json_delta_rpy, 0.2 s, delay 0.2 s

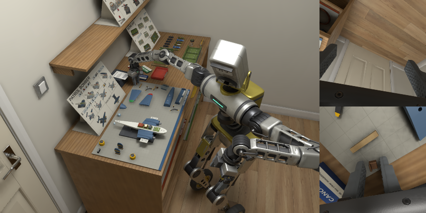R 194 -764 27, 0 0 -100, 95 32 0, 24. L 359 282 271, 29 -17 -94, 50 86 0, 110. Base. Camera 854 702 1228, -37 -64 -67, -85 53 -3

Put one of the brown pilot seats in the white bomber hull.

{"right": {"position": {"x": 0.0, "y": -0.4, "z": -0.2}}}
